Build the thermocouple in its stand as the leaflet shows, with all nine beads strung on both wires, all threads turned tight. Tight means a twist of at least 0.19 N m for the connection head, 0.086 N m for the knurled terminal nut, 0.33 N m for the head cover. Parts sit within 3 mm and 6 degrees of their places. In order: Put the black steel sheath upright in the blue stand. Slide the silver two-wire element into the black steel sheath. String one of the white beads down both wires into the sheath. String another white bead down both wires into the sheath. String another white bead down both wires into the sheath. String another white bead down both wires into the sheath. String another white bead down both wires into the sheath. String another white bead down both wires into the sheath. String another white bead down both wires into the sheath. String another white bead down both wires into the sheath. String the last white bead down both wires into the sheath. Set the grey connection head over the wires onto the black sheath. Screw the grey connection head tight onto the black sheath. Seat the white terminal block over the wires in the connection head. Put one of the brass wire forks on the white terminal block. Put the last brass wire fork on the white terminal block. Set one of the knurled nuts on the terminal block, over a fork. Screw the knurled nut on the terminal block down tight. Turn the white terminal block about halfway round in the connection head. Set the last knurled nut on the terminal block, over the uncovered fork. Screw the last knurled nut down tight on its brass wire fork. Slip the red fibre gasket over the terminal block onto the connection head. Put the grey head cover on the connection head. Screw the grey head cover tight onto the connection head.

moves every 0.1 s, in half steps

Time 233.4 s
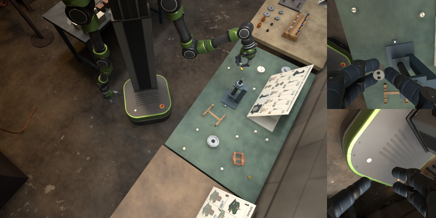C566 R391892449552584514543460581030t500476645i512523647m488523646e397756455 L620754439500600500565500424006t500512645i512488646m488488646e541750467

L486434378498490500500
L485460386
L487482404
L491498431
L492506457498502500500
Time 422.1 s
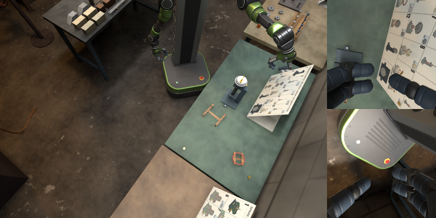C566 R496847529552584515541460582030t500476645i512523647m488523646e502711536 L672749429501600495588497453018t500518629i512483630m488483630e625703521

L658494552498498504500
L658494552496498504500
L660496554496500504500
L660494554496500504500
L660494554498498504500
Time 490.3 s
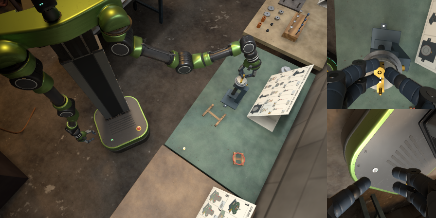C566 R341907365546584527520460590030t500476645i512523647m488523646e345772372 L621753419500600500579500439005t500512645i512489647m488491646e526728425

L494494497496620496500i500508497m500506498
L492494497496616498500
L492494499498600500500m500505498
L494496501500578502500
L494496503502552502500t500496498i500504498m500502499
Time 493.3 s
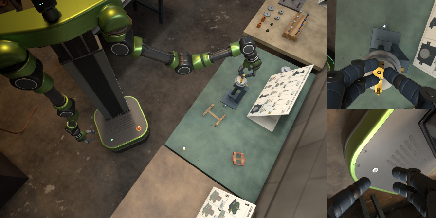C566 R341907365546584527520460590030t500476645i512523647m488523646e345772372 L621753419500600500588500452005t500511645i512488646m488490646e525729424

L496494498496620496500
L494494497496618498500
L492494499498610500500
L492496501498588502500
L494496501500566502500t500494498i500505498m500504499
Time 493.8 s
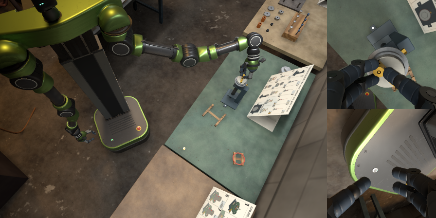C566 R341907365546584527520460590030t500476645i512523647m488523646e345772372 L620753419501600499520499402005t500511645i512488647m488490646e532716428

L494496503502538502500t500498499i500502499m500501499
L496496504502516500500t500501500i500499500m500499500
L496496502502490500500t500502500i500498500m500498500
L498496502500466500500t500503500i500496500m500496500
L498496500498430500500
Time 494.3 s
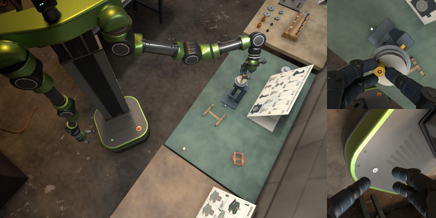C566 R341907365546584527520460590030t500476645i512523647m488523646e345772372 L620752419500600500508500400009t500513646i512486647m488489646e533713428

L500496500496400498500t500502499i500498500
L500496498496382498500
L502496500496376496500t500501500
L502496500498382498500t500501500m500499500
L502498504500394498500t500498501i500504500m500502501
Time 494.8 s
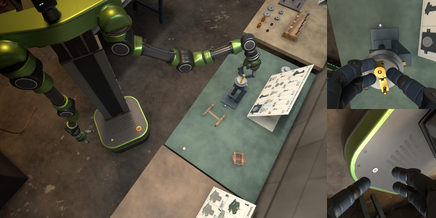C566 R341907365546584527520460590030t500476645i512523647m488523646e345772372 L621752419501600499578499438014t500516645i512484647m488486646e526728425

L500498502502422500500t500496501i500505500m500503501
L498500504502448502500i500505500
L496500504502472502500t500495500i500505500m500505500
L496500502t500499500i500505500m500500499
L496500502500510500500t500499499i500505500
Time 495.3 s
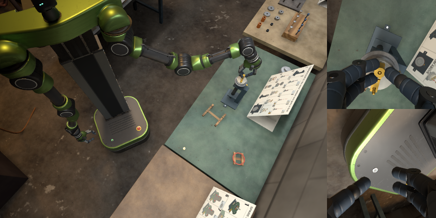C566 R341907365546584527520460590030t500476645i512523647m488523646e345772372 L621752420500600500596500472007t500513646i512489647m488488647e524730422

L496500500500530500500i500506499
L496498500500562498500t500496499i500502499m500502500
L498496498498590496500t500492498i500504498m500505499
L496496498498610496500t500489496i500506497m500507498
L496494498496618498500i500508497m500507498
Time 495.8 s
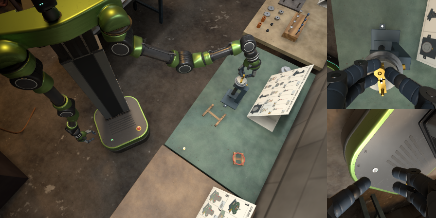C566 R341907365546584527520460590030t500476645i512523647m488523646e345772372 L621753419501600500574500432005t500512646i512491647m488489646e526727425

L492494497496616498500
L492494499498608500500i500508496
L492496501500588500500
L494498501500566502500t500493497i500506497m500505498
L494498501502540502500t500498499i500502499m500502499
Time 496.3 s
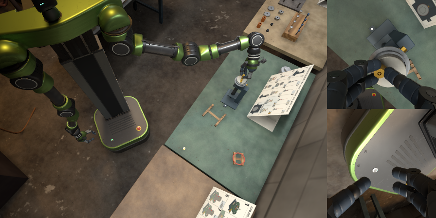C566 R341907365546584527520460590030t500476645i512523647m488523646e345772372 L620753419500600499511499401004t500511646i512491646m488489646e533713428

L496496504502516500500t500501500i500499501m500499500
L496496502502490500500t500502500i500498500m500498500
L498496502500464500500t500503500i500497500m500496500
L498496500498430500500t500504500i500495500m500495500
L498496498496400498500i500494500m500497500
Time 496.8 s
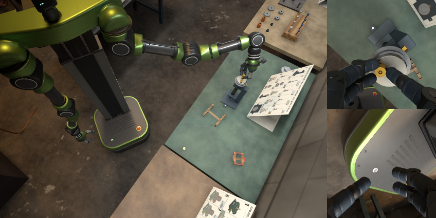C566 R341907365546584527520460590030t500476645i512523647m488523646e345772372 L620752419500600500516500401010t500515646i512488647m488487646e532715428

L500494498496382498500
L502494498496376496500i500498500
L504496500498382498500
L502498502500394498500t500495500i500505500m500504500
L500500502502420500500t500494499i500506499m500505500
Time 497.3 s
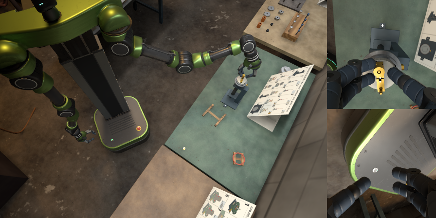C566 R341907365546584527520460590030t500476645i512523647m488523646e345772372 L621752419501600499587499450015t500517646i512484647m488485647e525729424

L496500504502448500500t500494499i500506499m500505500
L496500504502472502500t500494500i500503500m500501500
L496500502502490502500t500497499i500502499m500502499
L496500502500510500500t500494497i500503498m500504498
L496500502500530500500t500492495i500506497m500507497
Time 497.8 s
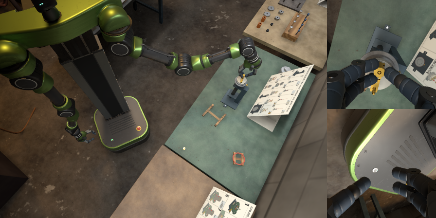C566 R341907365546584527520460590030t500476645i512523647m488523646e345772372 L621752419500600500595500470007t500512646i512488646m488488646e524730422

L496498500500560498500t500493497i500505498m500505498
L496496500498588498500t500493497i500505498m500505498
L496494498498610496500t500493497i500505498m500505498
L496494498496620496500
L494494497496620498500
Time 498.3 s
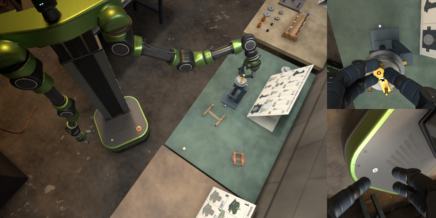C566 R341907365546584527520460590030t500476645i512523647m488523646e345772372 L621753419501600500562499421005t500511645i512489646m488489646e528725426

L492494499498610500500
L492494501498590500500
L494496503500566502500
L496496504502538502500t500496498i500503499m500503499
L496496504502516502500t500502500i500498500m500498500
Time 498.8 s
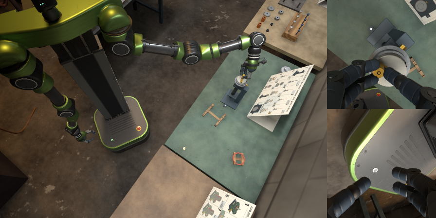C566 R341907365546584527520460590030t500476645i512523647m488523646e345772372 L620753419500600500506500400005t500511645i512489646m488489646e534711429

L496496502502490500500t500505501i500495501m500495501
L498496502500464500500t500505501i500495501m500495501
L498496500498430500500t500505501i500495501m500496501
L498496498496402498500t500502500i500498500
L500496498496382498500
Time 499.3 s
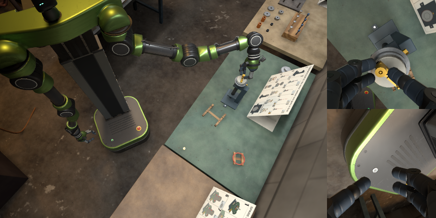C566 R341907365546584527520460590030t500476645i512523647m488523646e345772372 L620752419500600500536500407017t500518646i512484647m488484647e531718428

L502496498496376496500
L504496500498382496500
L502496502500394498500t500496500i500504500m500505500
L500498502502420500500t500495500m500506500
L496500502502448502500i500504500
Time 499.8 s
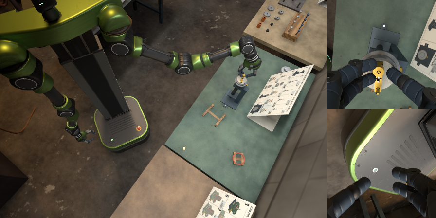C566 R341907365546584527520460590030t500476645i512523647m488523646e345772372 L621752419501600499592499461011t500515645i512486647m488487647e525730423

L496500502502472502500t500495500i500505500m500501499
L496500502t500495500i500505500
Lt500499500i500499500m500502500
Lt500497498i500502499m500505499
Lt500494497i500504498m500507498
Lt500493497i500506498
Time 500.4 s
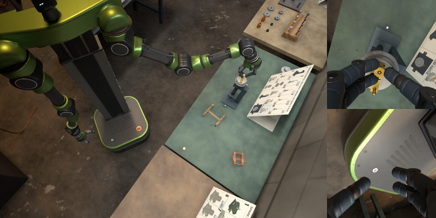C566 R341907365546584527520460590030t500476645i512523647m488523646e345772372 L621753420500600500596500472006t500512645i512489646m488489647e524730422

Li500504498
Lt500494498
L498498500500506500500
L498498500500520500500
L498498500500544498500
L498496500498574498500
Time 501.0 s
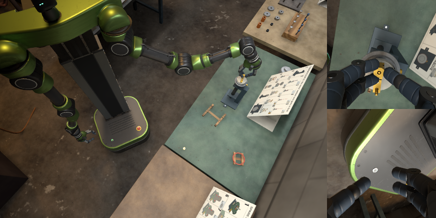C566 R341907365546584527520460590030t500476645i512523647m488523646e345772372 L621753419500600501591500458005t500511645i512489646m488490646e525730423

L498496498498598498500
L496494498496612496500
L496494498496616498500
L494494497496612498500t500494497i500505498
L494496499498596500500t500493497i500506498m500506498
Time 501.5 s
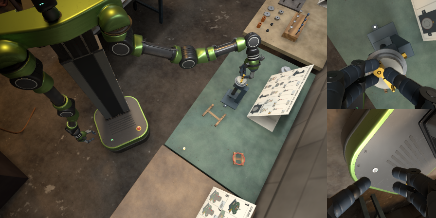C566 R341907365546584527520460590030t500476645i512523647m488523646e345772372 L620753419501600499535499406005t500511645i512488646m488490646e530720428

L494496501500574500500t500494497m500505498
L494496503502550502500t500497499i500503499m500503499
Lt500500501i500499500m500500501
L496496504502502500500t500501500i500498500m500498500
L496498502500478500500t500502500i500497500m500497500
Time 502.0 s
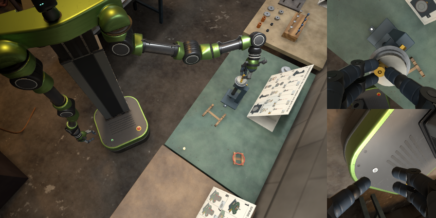C566 R341907365546584527520460590030t500476645i512523647m488523646e345772372 L620752419500600500510500400008t500513646i512487646m488489647e534711428

L498498502498450500500t500503499i500496500m500496499
L498496500498418500500
L500494500496394498500i500499500
L500494498496380498500
L502496500498380496500t500501500m500499500
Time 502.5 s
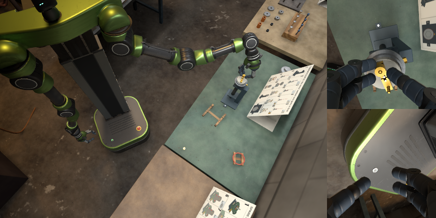C566 R341907365546584527520460590030t500476645i512523647m488523646e345772372 L620752419500600499568499426014t500516645i512485646m488485646e528724427

L502498502500390498500
L500498502500410500500t500496500i500504500m500504500
L498500502502436500500
L496500502502462502500
L494500501502482502500t500496500i500504500m500499500
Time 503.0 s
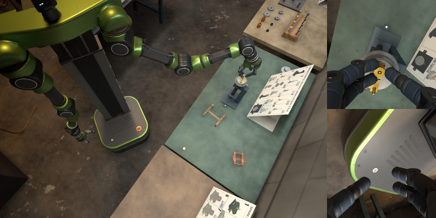C566 R341907365546584527520460590030t500476645i512523647m488523646e345772372 L621752420500600500596500471008t500513645i512488646m488488646e524730422

L496500502502500502500t500501500i500504500
L496500502500518500500i500504500
L496500500500544498500i500505500
L498496500498574496500i500505500
L498494498498598496500t500499500i500501500
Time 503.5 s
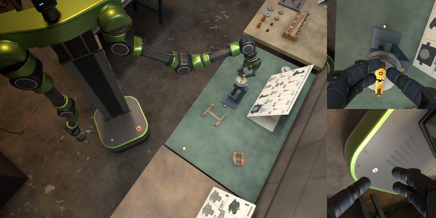C566 R341907365546584527520460590030t500476645i512523647m488523646e345772372 L621753419500600500588500452009t500515646i512491647m488486646e525729424

L498494498498612496500t500495498i500502498m500503499
L496494498498616498500t500492497i500504497m500505498
L494494497498612500500t500492497i500505497m500505498
L492496499498596500500t500493497i500505498m500506498
L492496501500574502500t500495498i500503499m500505499
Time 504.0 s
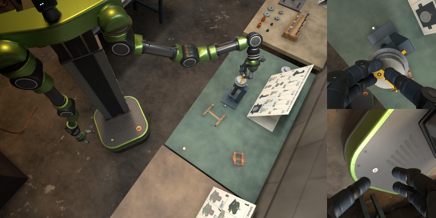C566 R341907365546584527520460590030t500476645i512523647m488523646e345772372 L620753419501600499523499403004t500512644i512493645m488487646e531717428

L494498501500550502500t500498499i500501499m500502499
L496496504t500501500i500499500m500499500
L496496502502502500500t500502500i500498500m500498500
L496496502500478500500t500503500i500497500m500497500
L496496500500450500500
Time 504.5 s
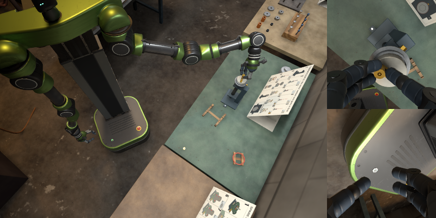C566 R341907365546584527520460590030t500476645i512523647m488523646e345772372 L620752419500600500515500401009t500514644i512492645m488485646e533712428

L498496500498418500500
L498496498496392498500i500498501m500501500
L500494498496380496500
L502496498496380496500i500499500
L502496502498390498500
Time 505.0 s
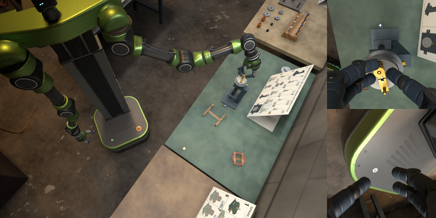C566 R341907365546584527520460590030t500476645i512523647m488523646e345772372 L621752419501600499579498439011t500515644i512489646m488485646e526727426

L500498502500410500500t500497501i500503501m500504501
L498498502502436502500i500498501
L498500502504462502500t500497501
Lt500496500m500506500
L498502502502500500500t500498499i500503499m500503499
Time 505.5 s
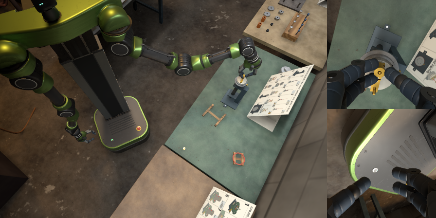C566 R341907365546584527520460590030t500476645i512523647m488523646e345772372 L621752419500600500596500471008t500513646i512488647m488488647e524730422

L496500502500518500500t500496498i500506499m500504498
L496498502500542498500
L498496502500572498500t500494498i500505499m500505498
L498496500498598496500
L498496500498612496500t500493497i500505498m500505498
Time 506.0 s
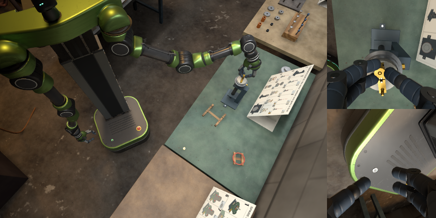C566 R341907365546584527520460590030t500476645i512523647m488523646e345772372 L621753419501600500575500434005t500512645i512490647m488489647e526728425

L496494498496616498500t500492497m500506498
L494494497498612500500i500506498
L494496499498598500500
L494496501500576500500t500494498
L494496503500550502500t500497499i500503499m500503499
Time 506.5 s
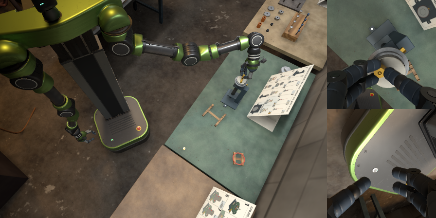C566 R341907365546584527520460590030t500476645i512523647m488523646e345772372 L620753419501600499518499402004t500512645i512491647m488490647e532715428

L496496504502526502500t500499500i500499500m500499500
L496496504502502502500t500501500i500498500m500498500
L496498502500480500500t500503500i500497500m500497500
L498496500498450500500t500504500i500496500m500496500
L498496498498416498500
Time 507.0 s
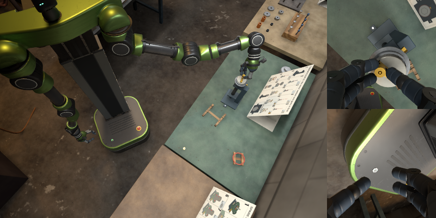C566 R341907365546584527520460590030t500476645i512523647m488523646e345772372 L620753419500600500519500402011t500515645i512488647m488487647e533714428

L500494498496392498500t500501500i500496500
L500496498496380498500t500501500
L502496500498382498500
L502498502500390498500
L500498502500410498500t500495500i500506500m500506500
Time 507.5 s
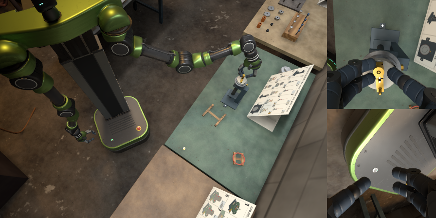C566 R341907365546584527520460590030t500476645i512523647m488523646e345772372 L621752419501600499587499451015t500517645i512484647m488485647e526728425

L498500502502436500500
L496498502502462502500t500495500m500506500
L496500502502482502500t500495500m500500499
Lt500497499i500503499m500503499
Lt500494497i500505498m500505498
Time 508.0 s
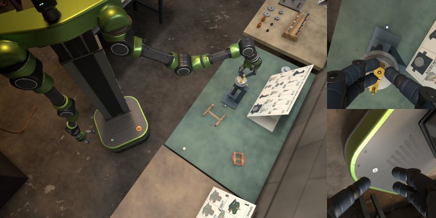C566 R341907365546584527520460590030t500476645i512523647m488523646e345772372 L621752419500600500596500472007t500512646i512488647m488488647e524730422

Lm500506498
Lt500493497i500506498m500507498
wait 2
L498498502500514500500
L498498500500532500500
L498496500498562498500
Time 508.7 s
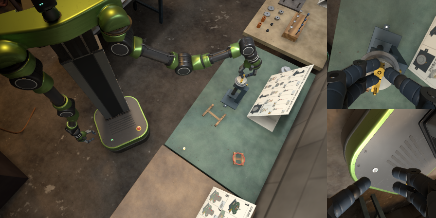C566 R341907365546584527520460590030t500476645i512523647m488523646e345772372 L621753419500600500592500462005t500512645i512490647m488490647e525730423

L498496500498588496500
L496496498498608496500i500506498
L496494498496618496500t500492497m500506497
L494494497496618498500i500507497
L494496499498610500500t500491497m500507497
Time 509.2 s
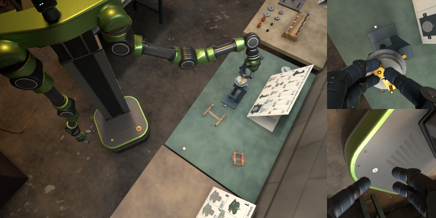C566 R341907365546584527520460590030t500476645i512523647m488523646e345772372 L621753419501600499540499408004t500512645i512490647m488491646e529721427

L494496501500588500500
L494496501500564502500m500506498
L496496504502538502500t500495498i500504498m500503499
L496496504502516500500t500501499i500499499m500497500
L496496502502490500500t500505500i500495500m500494500
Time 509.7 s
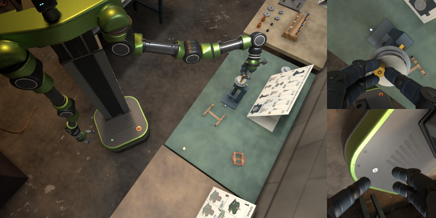C566 R341907365546584527520460590030t500476645i512523647m488523646e345772372 L620753419500600500505500400007t500513645i512489646m488490646e534710428

L496496502500464500500t500505500i500495500m500493500
L498496500498430500500t500505500i500495500m500493500
L498496498496402498500t500502500m500497500
L500496498496382498500i500499500
L500496498496376498500
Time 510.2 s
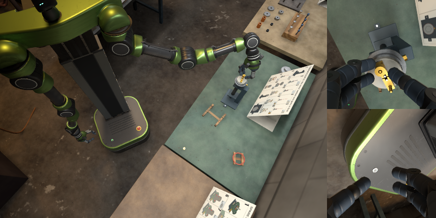C566 R341907365546584527520460590030t500476645i512523647m488523646e345772372 L620752419500600499552499415017t500518645i512484646m488483646e529722427

L502496500498382498500m500501500
L500496504500396498500t500496500i500504500m500504500
L500498504502422500500i500505500
L496500504502448500500t500495500m500505500
L496500502502472502500t500495500i500505500m500505500
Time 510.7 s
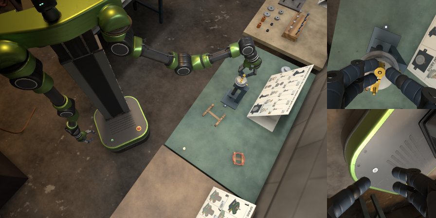C566 R341907365546584527520460590030t500476645i512523647m488523646e345772372 L621752420501600500595499469009t500514645i512488646m488488646e524730423

Lt500495500i500505500m500505500
L496500500500510500500t500501500i500505500m500505500
L496500502500530500500t500498499i500501499m500501499
L496498500500562498500t500494497i500503498m500503498
L498498498500588498500t500490496i500505497m500504498
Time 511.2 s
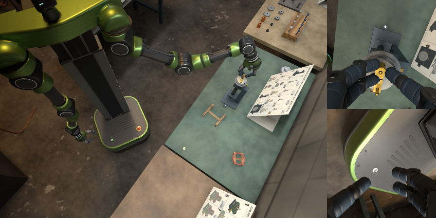C566 R341907365546584527520460590030t500476645i512523647m488523646e345772372 L621753419500600500588500452006t500513645i512490646m488490646e525729423

L498496498498610496500t500490496
L496494498496618496500i500506497m500505498
L494494497496616498500
L492496499498608500500
L492496501500588502500
